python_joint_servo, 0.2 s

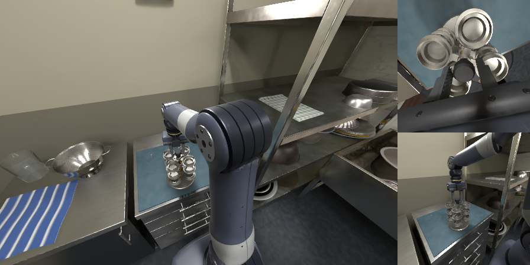R joints -6 20 84 0 76 -162, 473 44 205, 0 0 -100, -20 -98 0, 42. Torso joints 502. Base. Camera 21 121 671, 73 -30 -61, -38 -93 0
arm.servo_j([-0.106, 0.351, 1.464, -0.001, 1.331, -2.831])
arm.gripper.move(0.042)
torso.move(0.502)
base.move(0.000, 0.000, 0.000)

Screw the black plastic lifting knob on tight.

arm.servo_j([-0.107, 0.354, 1.461, -0.002, 1.333, -2.829])
arm.gripper.move(0.022)
